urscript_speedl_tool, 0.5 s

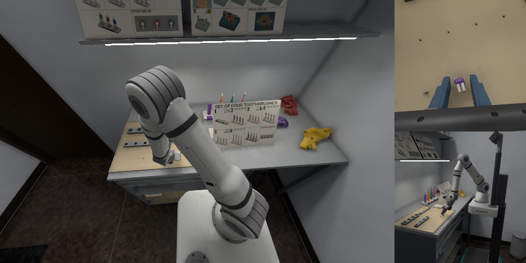R -140 721 404, 7 85 51, 99 -1 -13, 32. Base. Camera 759, 0 77 63, 100 0 0

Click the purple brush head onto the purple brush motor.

speedl(in_tool([-0.013, -0.001, 0.019, 0.00, 0.00, 0.00]), a=5)
rq_move(181)
set_base([0.000, 0.000, 0.000])
